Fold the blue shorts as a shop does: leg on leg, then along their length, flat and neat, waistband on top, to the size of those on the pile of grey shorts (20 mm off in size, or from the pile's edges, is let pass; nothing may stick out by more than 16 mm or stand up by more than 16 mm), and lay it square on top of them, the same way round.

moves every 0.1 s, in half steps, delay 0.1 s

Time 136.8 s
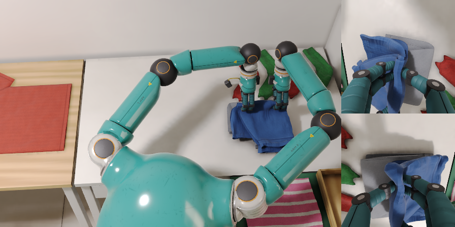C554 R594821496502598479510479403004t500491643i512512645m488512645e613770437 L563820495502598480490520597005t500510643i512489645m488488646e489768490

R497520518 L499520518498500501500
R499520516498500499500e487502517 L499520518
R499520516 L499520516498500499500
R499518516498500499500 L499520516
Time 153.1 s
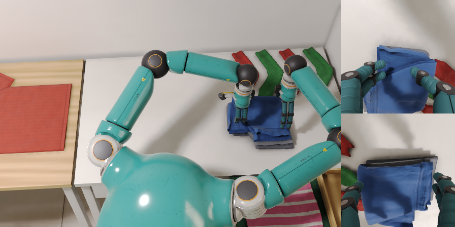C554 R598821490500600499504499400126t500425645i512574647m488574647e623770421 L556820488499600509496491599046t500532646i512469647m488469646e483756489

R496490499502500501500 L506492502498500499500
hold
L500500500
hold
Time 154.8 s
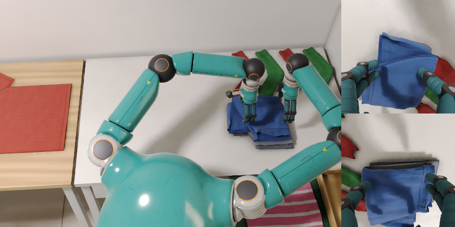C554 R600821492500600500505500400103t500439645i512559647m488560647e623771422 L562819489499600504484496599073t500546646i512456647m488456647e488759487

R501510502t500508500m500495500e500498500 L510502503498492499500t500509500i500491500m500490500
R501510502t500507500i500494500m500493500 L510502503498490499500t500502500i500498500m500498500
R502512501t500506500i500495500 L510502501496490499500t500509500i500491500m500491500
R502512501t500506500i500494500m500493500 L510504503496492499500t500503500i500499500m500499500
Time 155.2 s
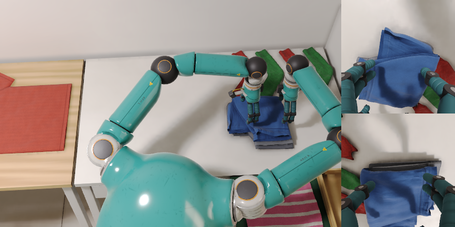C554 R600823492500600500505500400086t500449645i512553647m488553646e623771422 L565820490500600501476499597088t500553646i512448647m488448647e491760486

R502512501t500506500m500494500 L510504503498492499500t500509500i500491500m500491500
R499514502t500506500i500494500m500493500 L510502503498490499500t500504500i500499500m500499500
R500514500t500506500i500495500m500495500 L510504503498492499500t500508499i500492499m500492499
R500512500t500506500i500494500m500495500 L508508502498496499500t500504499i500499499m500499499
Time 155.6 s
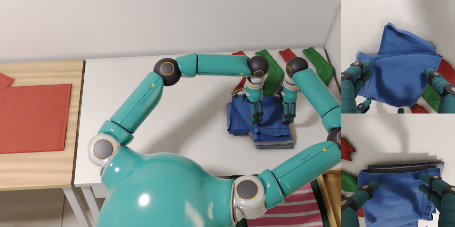C554 R601826492500600500505500400073t500456645i512546647m488546646e623772422 L567820490500600499470501595101t500560646i512443647m488443647e493762485

R500510500t500505500i500495500m500495500 L508512500t500508500i500491500m500491500
R500510500i500494500m500493500 L508516500t500504500i500498500m500498500
R500512500t500504500i500495500 L506520502t500505500i500492500m500492500
R500512500t500505500i500495500m500495500 L506522502t500503500i500497500m500497500
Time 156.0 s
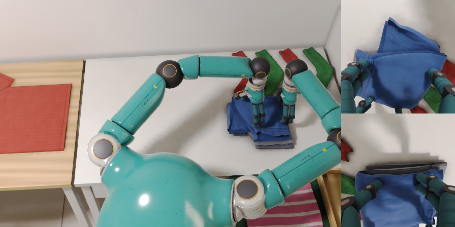C554 R601829492500600500505500400061t500461645i512540647m488539646e624773422 L568824491500600498470502595114t500567646i512436647m488436647e494764484

R500510500t500505500i500495500m500495500 L504520501t500506500i500491500m500491500
R500510500i500495500m500495500 L500518500i500492500m500492500
R500510500i500495500 L500516500t500505500i500494500m500494500
R500510500t500506499m500496499 L500514500
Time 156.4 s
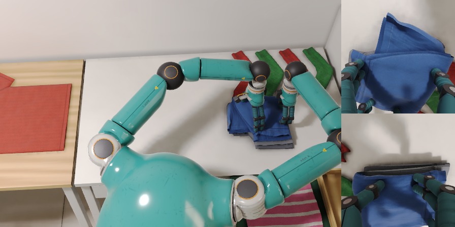C554 R601831492500600500505500400052t500466646i512535647m488534646e624774422 L569828491500600498470502595126t500574646i512426647m488426646e495766485

R502508501t500512498i500492499m500492499 L501514498
R500508500t500513497i500491498m500491499 L500514500
R500508500t500508499i500494499m500493500 L500514500
R500508500t500503500i500497500 L500514500
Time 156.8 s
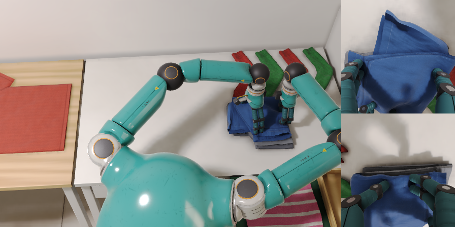C554 R601832492500600500505500400034t500476644i512528646m488528646e624775422 L569830491500600498470502595126t500575646i512426647m488426647e495767485

R500508500 L500514500
R500508500t500500501 L500512500
Rt500499501 L500508500
Rm500499501
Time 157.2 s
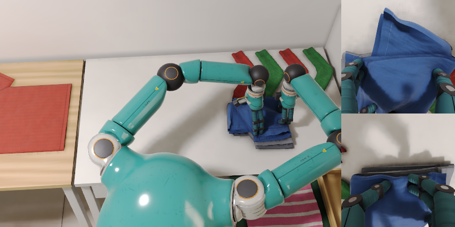C554 R601833492500600500505500400033t500477644i512526646m488527646e624775422 L569832491500600498470502595126t500576646i512426647m488426647e495768486

R502504501
hold
Ri500501501 Lt500499499i500500499
Lm500501500
R500504500 L499506502t500499500
R500506500
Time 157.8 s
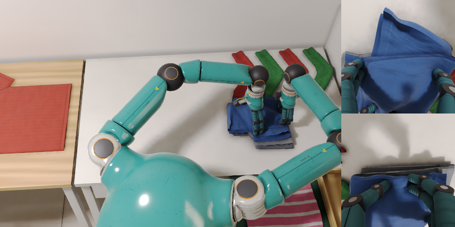C554 R601833492500600500505500400034t500476645i512527646m488527647e624775422 L569833491500600499470501595126t500575644i512426646m488426646e495768486

hold
R500506500 L500504500t500499501
L500506500
Lt500499501i500499501
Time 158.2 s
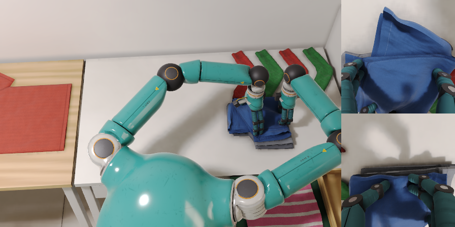C554 R601834492500600500505500400034t500476645i512527647m488527647e624775422 L569833491500600499470501595126t500575645i512426646m488426646e495769486

R502506501 L500506500
L500506500
R500506500 Lm500500501
R500506500 L499506502
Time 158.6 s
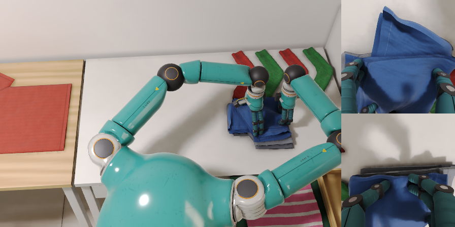C554 R601834492500600500505500400034t500476645i512527647m488527647e624776422 L569834491500600499470501595126t500575646i512426647m488426646e495769486

L499508502t500499500
R502506501
Li500500499
R500506500
hold
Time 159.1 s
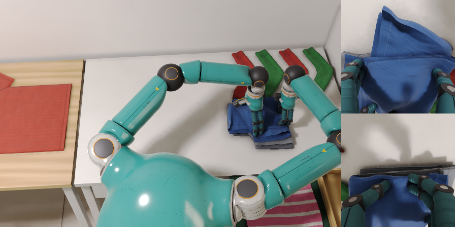C554 R601835492500600500505500400034t500476645i512527647m488527647e624776422 L569834491500600499470501595126t500575645i512426647m488426647e495769486

Lm500500499
Li500501500
hold
hold
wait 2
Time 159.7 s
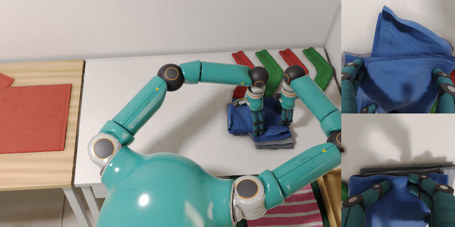C554 R601835492500600500505500400033t500476645i512527647m488527647e624776422 L569834491500600499470501595126t500575645i512426646m488426646e495769486

hold
Li500500501
R502500501 L500500500t500500501
R502496501 L500492500
R500490500 L500484500m500500501
R501484498 L499478502
R501480498 L499474502498502499500
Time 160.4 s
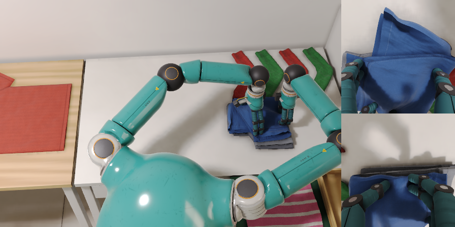C554 R601833492500600500505500400034t500476645i512527647m488526647e624775422 L569832491500600499470501595126t500575646i512426647m488425646e495768485

R500478500 L500474500498504499500t500500499m500501500
R500476500 L499476498500508500500
R500474500 L499476498502514501500
R500474500t500490501i500506500m500507500 L499478498502518501500
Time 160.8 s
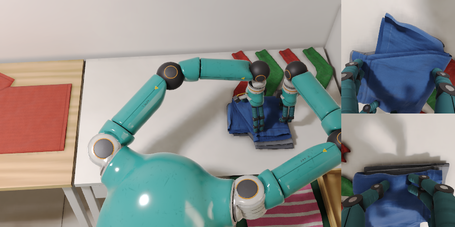C554 R601828492500600500505500400033t500476645i512527647m488526647e624774421 L569826491500600498475502597126t500575646i512426647m488427647e494765485

R501478498 L499482498502518501500
R500486500t500492500 L498490499
L500496500500504500500
hold
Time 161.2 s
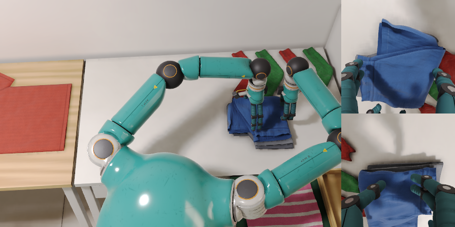C554 R601824492500600500505500400048t500467646i512532647m488532647e623773422 L568823490500600499484501599126t500575645i512426647m488426647e494764484

hold
R497500495502500501500 L494500505
R496500493506500500500 L489500507502502501500
R495500490508500500500 L486500511504504501500
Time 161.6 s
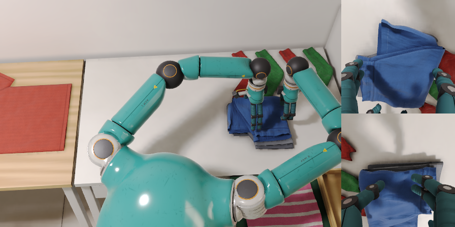C554 R601824492500600500505500400049t500466645i512533647m488533647e624773421 L568823491500600499485501599126t500575645i512426647m488426647e494764485

R495500488508500500500 L486500512504504499500
R496502486510500501500 L486502512504504499500
R494502486510500501500 L484504512504504501500
R494502486512500502500 L484504512504504501500
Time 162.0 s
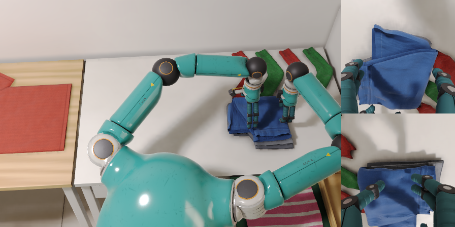C554 R599825489500600508505508400049t500466645i512533647m488533647e626772414 L565823493500600503488497599126t500575645i512426647m488426647e490763487

R494500486512500502500 L483504514504504501500
R494500484512500502500 L486506512504506501500
R494502484512500502500 L486508511504506501500
R496504486513500500500 L487508509504506499500
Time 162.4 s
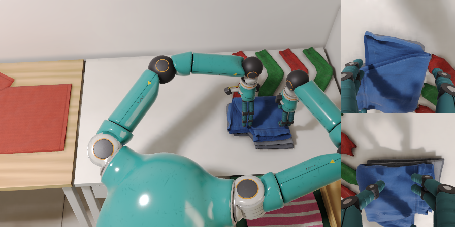C554 R598825486499598517505517402049t500466645i512533647m488533647e629772407 L561824496499600506492494600126t500575645i512426647m488426647e487762489

R498504487513500500500 L487508509504504499500
R496506486510500501500 L489510509504504501500
R498510487506500502500 L491514508
R498516491 L492520506
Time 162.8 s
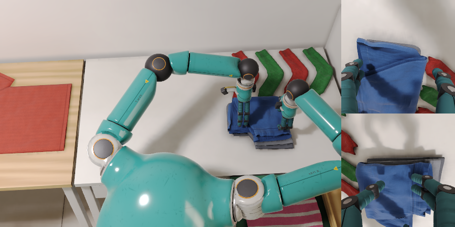C554 R597826483499597526505526403049t500466645i512533647m488533647e630773401 L559826498500600509496491600126t500575645i512426647m488426647e485762491

R498520493 L494524505
R499520496 L498522501
R501520498 L500520500
R500518500 L500518500
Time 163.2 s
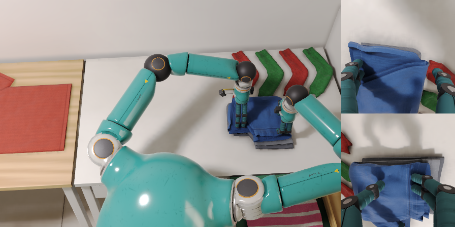C554 R597830482499597526505526404049t500466645i512533647m488533647e631774400 L558831499500600509495491600126t500575645i512426647m488426647e484765492

R500514500 L500514500
R500508500 L500508500
hold
R500502500
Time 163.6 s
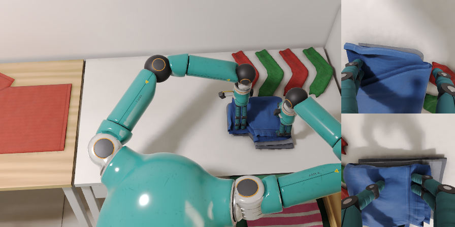C554 R597832482499597526505526404049t500466645i512532647m488532647e631774400 L558833499500600508495492600126t500575645i512426647m488426647e484766493

Li500500499
hold
L500504500
hold
L500506500
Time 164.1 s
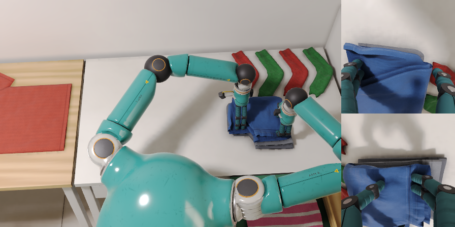C554 R597832482499597526505526403049t500466645i512532647m488532647e631774400 L558834499500600508495492600126t500575645i512426646m488426647e484766493

L500506500i500501501
R501502498m500501499 L500506500
R502502494i500501500
R500500494
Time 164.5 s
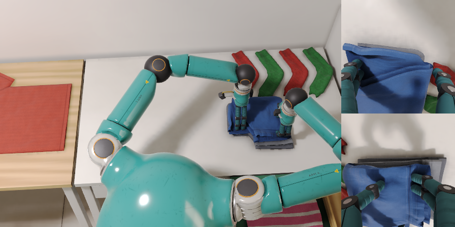C554 R597832481499597526505526403049t500466645i512532647m488532646e631774399 L558834499500600508495492600126t500575645i512425646m488426646e484766493

R500500494m500501500
R500500494
R500502492m500502501
R502502492 Li500502501
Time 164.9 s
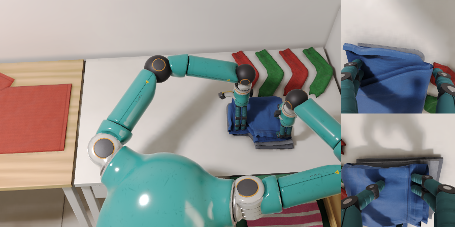C554 R596832479499597526505526403049t500466645i512532647m488532646e631774398 L558834499500600508495492600126t500575645i512425646m488426646e484766493

R502500494
R500500494
R500500492
R502500492i500502500
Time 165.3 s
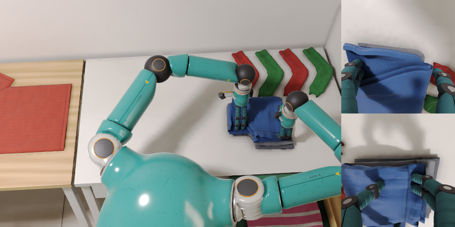C554 R597832478499597526504526403049t500466645i512532647m488532646e631774396 L558834499500600508495492600126t500575645i512426647m488426646e484766493

R500502494m500502501
hold
R500500500
hold
hold
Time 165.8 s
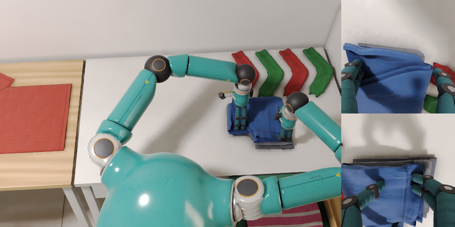C554 R597832477499597526505526403050t500466645i512533646m488533647e631774396 L558834499500600508495492600126t500575645i512426647m488426646e484766493

R501502498 Li500502501
R502502494i500500501m500501500 Lm500501501
R502502494
R500502494
R500502494
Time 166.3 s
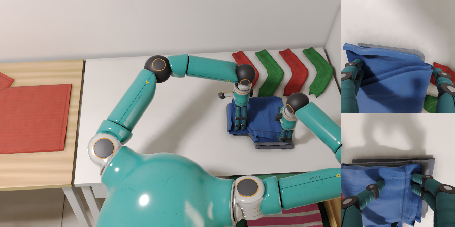C554 R597832476499597526505526403049t500466645i512533647m488533647e631774395 L558834499500600508495492600126t500575645i512426647m488426647e484766493

R502502494i500500499
R501502496
R499500496
R499496496 L500500500
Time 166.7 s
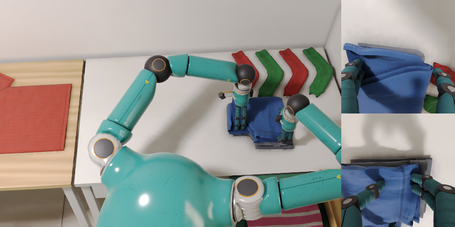C554 R597833475499597526505526403049t500466645i512532646m488532647e631773393 L558834499500600508495492600126t500575645i512426647m488426647e484766493

R501492498 L500496500
R501490502 L500492500i500502500
R501488504 L501488498m500500499
R499488504498500499500m500499500 L501486498i500501500
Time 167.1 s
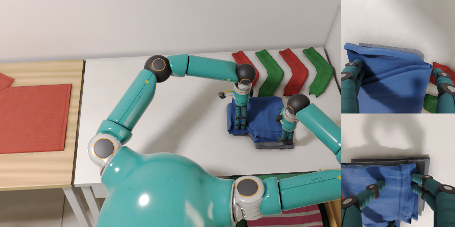C554 R597831475499597526505526403050t500466645i512532646m488533647e631773393 L558833499499600508495492600126t500575645i512427647m488427647e484765492

R501486504 L501484496i500499500m500499499
R500484508496500499500 L499482496i500498500
R499484510494500500500 L500482494498500499500
R500484513494500500500 L500482494
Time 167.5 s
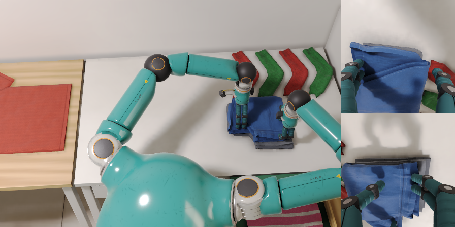C554 R597828476499597524505524403049t500466645i512533646m488533647e631773395 L558829498500600508496492600126t500575645i512427647m488426646e484764492

R502484515494500500500 L500482492498500499500
R500484515494500500500e493488525 L501482490498500499500
R499482516494500498500e492488527 L501482490496500501500
R501482519492500498500 L502482488
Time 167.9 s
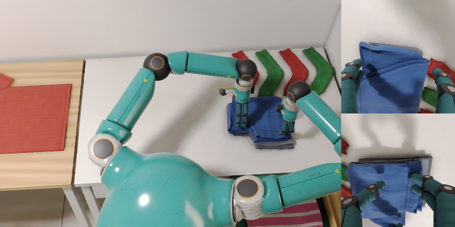C554 R597824479499598519505519402049t500466645i512533646m488533647e630771402 L558825496500600506496494600126t500575645i512426647m488426646e484762491

R502484521490500499500 L502484488498500499500
R502486521490502499500 L500486487496500499500
R500486521490500499500 L500484487
R500486521492500500500 L502486488498500501500
